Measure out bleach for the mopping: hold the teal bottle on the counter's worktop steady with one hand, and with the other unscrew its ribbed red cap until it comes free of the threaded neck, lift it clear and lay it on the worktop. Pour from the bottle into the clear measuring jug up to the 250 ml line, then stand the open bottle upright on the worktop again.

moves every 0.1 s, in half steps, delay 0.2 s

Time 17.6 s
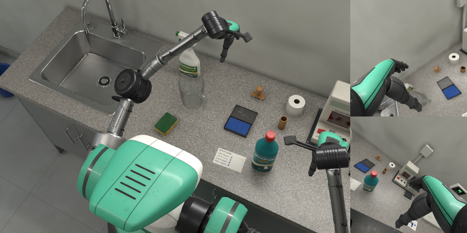C558 R588748368501600501548499588096t515488623i521606624m504606625r487607622l472604602e581752280 L532745473500600499452499412096t515512623i521394624m504394625r487393622l472396602e450740433

hold
R500500500500502500500t500503501i500498501m500499500r500499500l500499501 L501504497499500498500
R503500501498506501500t500509502i500496501m500498500r500497500l500498501 L500512493498500494500
R504502502498512501500t500502501i500499500m500499500 L500526486494500487500
R508504504498518504500t500512503i500493502m500494501r500497500l500498501 L499542477491498480500
R509506506498522504500t500498499i500499500m500497500 L499556470486498473500
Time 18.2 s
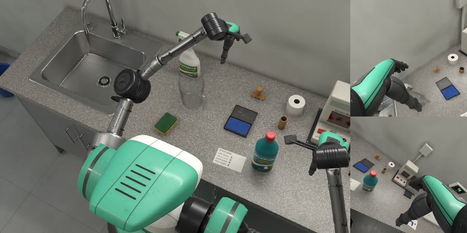C558 R588749368500600500552500586095t515494625i521602625m504605625r488604622l472602603e580750279 L532747471504600498452500412096t515512623i521394624m504394625r487393622l472396602e447742435

R511508509497528502500t500499500m500500499r500499500l500502499 L500566464486498469500
R512510511497530502500i500501500m500501500r500498500l500499501 L502572460484498465500
R512510514497532502500t500506501i500497501m500498500r500496500l500496502 L502576457484498465500
R510510515497532502500t500501500i500497500r500498500l500499500 L502576457484498465500e439578513
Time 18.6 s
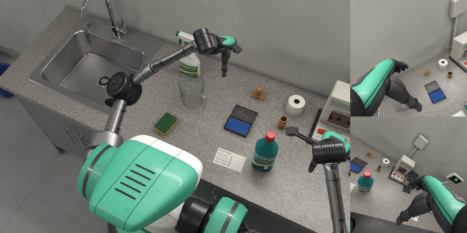C558 R590750370497600498566503575093t515494625i521601625m504603625r488602622l472603603e577743278 L533760464524596489454502411096t515512623i521394624m504394625r487393622l472396602e437757441

R509510520497532499500t500502500i500497500m500495500r500497500l500498501 L502576457484498465500
R505512525496532498500t500500499i500498499m500495500r500496500l500501500 L501576458482498466500
R503514532498532497500t500502499i500497499m500495500l501496502 L502576457481498465500
R498520543499532496500t500502500i500497500m500495500r500495500l501494503 L502578457482498464500
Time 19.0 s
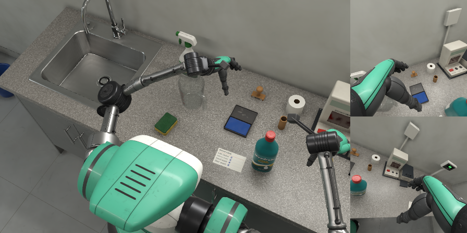C558 R592753374496600496583505556084t515497625i521596626m504597625r488597622l472600605e573732280 L535776454549584478456502410096t515512623i521394624m504394625r487393622l472396602e425773443

R495526549499530496500t500504500i500496500m500496500r500496500l500496502 L502578457484498465500
R490530556498528494500t500505500i500496500m500495500r500495500l500497501 L502578457484498465500
R483536560500526493500t500503500i500496500 L504578456484498465500e451572468
R476542565503524493500t500503500i500496500m500496500r500496500l500497501e489454576 L504580456484498465500e454572461
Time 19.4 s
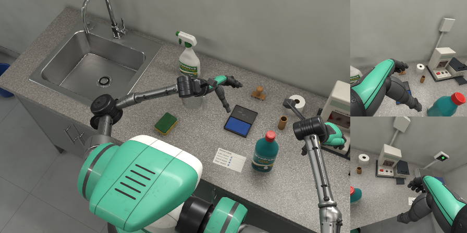C558 R591758385499600495592503538074t515502625i521591625m504591625r488592622l473593608e569719290 L536791445568567471459503409096t515512623i521394624m504394625r487393622l472396602e414789439

R472546565503520493500t500503500i500498500m500499500r500496500l500497501e505478579 L504578456485498464500e461574454
R468550563502516496500t500515500i500492500m500496500l500497501e518498580 L504580456485496464500e467582445
R463554559503512498500t500503500i500497500r500498500l500497501e523508579 L506580455482496464500
R461554556504510499500i500499500m500499500r500498500l500497501e522514575 L508578456482498464500
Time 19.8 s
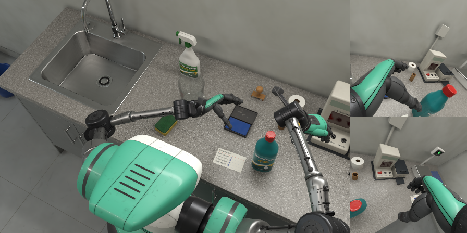C558 R586767397502600496596499526066t515507625i521587625m504589625r488588622l473590609e569713306 L537804437581548467461503408096t515512623i521394624m504394625r487393622l472396602e406804430

R457554551504508499500t500506499i500495500m500496500r500497500l500497500e522520572 L511580459484498465500
R455556548503506501500t500501500i500498500m500497500e521528570 L517584462485498467500
R453558544504506502500t500507500i500496500l500499500e520532569 L525586466485496467500
R455556540t500497500i500501500e520536564 L534584472487496470500
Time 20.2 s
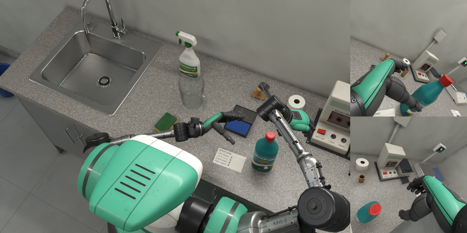C558 R578778407503600498598498521055t515513624i521582626m504584625r488585622l473586609e573716321 L540819428590523464462501407096t515512623i521394624m504394625r487393622l472396602e404821414

R459548533503504505500e520538554 L537576480489496473500
R468536524502502503500e517534542 L533560485492498481500
R478526517i500501500e510526529 L524542489494498487500
R485514510e506514515 L513522494497498492500
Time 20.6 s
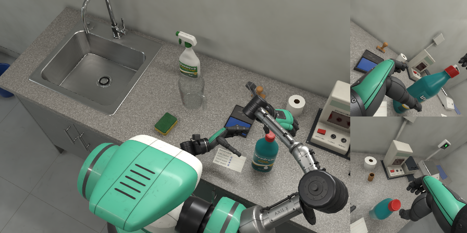C558 R569788415500600499598500518057t515511624i521583626m504584625r488584622l473586609e577723333 L546834423593504464464501407096t515512623i521394624m504394625r487393622l472396602e412834395

R492506503501500502500 L504508499
L500500500499500498500
L500500500
hold
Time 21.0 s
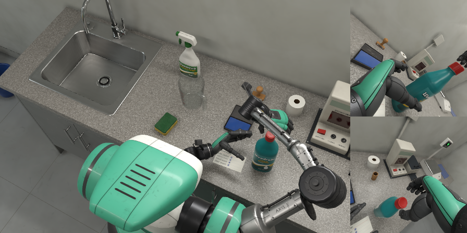C558 R567790416500600500598500518058t515510624i521583626m504584625r488584622l473586609e578725335 L548836423594500465465500406096t515512623i521394624m504394625r487393622l472396602e415835391

L502500499
L509500496
L521502488t500499500i500501500r500501500l500501500
L537506480m500501500
L550508473t500498501i500502501m500503500r500503500l500501501
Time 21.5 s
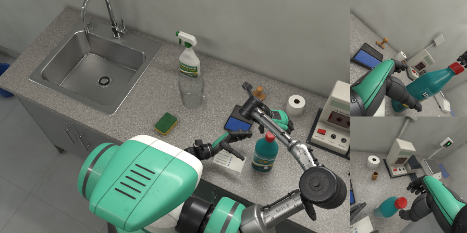C558 R567790416500600500598500518058t515510624i521583626m504584625r488584622l473586609e578725335 L549837422594500465465500406096t515512623i521394624m504394625r487393622l472396602e417836391

L557506473r500502500
L559504477t500495501i500505501m500503500r500503500l500501501
L556502479t500495501i500503501m500501500r500504500l500504502
L551502482t500488502i500506501m500502500r500506500l500505503
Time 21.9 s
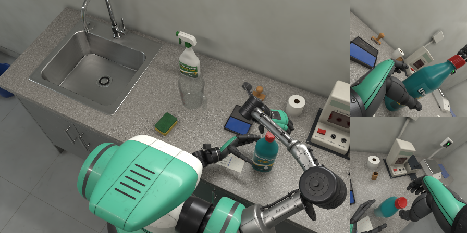C558 R567790416500600500598500518058t515510624i521583626m504584625r488584622l473586609e578725335 L561838417593499464464500407096t515509624i521398625m504397625r488396622l472397603e427837386

L540500485t500497500i500502500m500503500r500502500l500501500
L533500487i500503500m500505500r500502500l500501500
L523500491t500488501i500505501r500501500l500501501
L515500494t500502500i500500499
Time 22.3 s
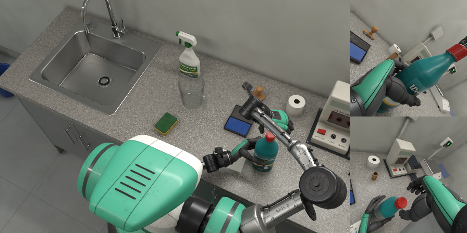C558 R567790416500600500598500518058t515510624i521583626m504584625r488584622l473586609e578725335 L569838414593499465465500407085t515501625i521402626m504399625r488401622l472401605e436837383

Li500499499l501503502
Ll500501500
Lt500504499i500500499l500499499
Lt500497499i500506500m500505500r500505500
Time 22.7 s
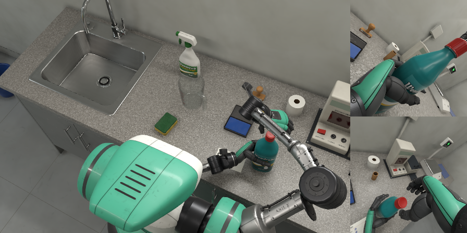C558 R567790416500600500598500518058t515510624i521583626m504584625r488584622l473586609e578725335 L571839413594500465465500406085t515503625i521403625m504402625r488402622l472403606e438836382

hold
Lt500495500i500507501m500505500r500505500
Lt500494500i500506500m500505500r500505500
Lt500494500i500505500m500505500r500505500
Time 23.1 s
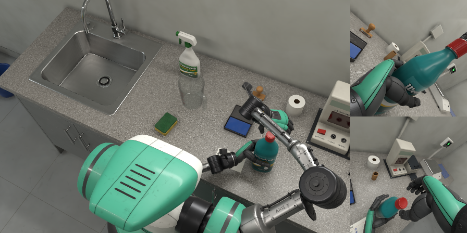C558 R567790416500600500598500518058t515510624i521583626m504584625r488584622l473586609e578725335 L571839413594500465465500406078t515500624i521408625m504406625r488406622l473404607e438836382

Lt500495500i500504500m500505500r500505500
Lt500495500i500505500m500505500r500505500
Lt500495500i500505500m500505500r500505500
Lt499500500i500505500m500505500r500505500
